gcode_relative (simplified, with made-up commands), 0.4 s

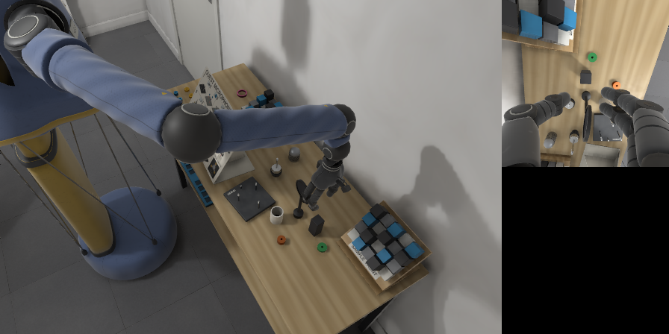R 740 -719 224, 0 1 -100, -98 -17 0, 52, tips 0 -38 177, 15 37 178, -15 37 178. Base. Camera 245 -1257 1296, 24 56 -79, 92 -40 0

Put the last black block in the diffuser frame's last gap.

G91 G1 X-1.0 Y-8.8 Z-78.5 A0.1 B0.3 C1.9 S51.9
